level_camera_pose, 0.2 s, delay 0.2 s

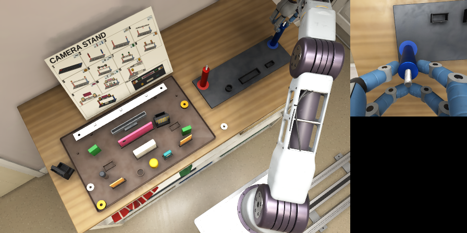R 434 964 756, 0 100 0, -87 0 -50, 21, tips 18 -19 146, 18 18 147, -18 6 142, -18 -6 142. Camera 1097, 0 94 34, 100 0 0
R609741439500600500413500450021t500500500i500500500m500500500r500500500

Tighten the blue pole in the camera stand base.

R613741439499600501410499543006t501514494i500481492m500493497r500507497
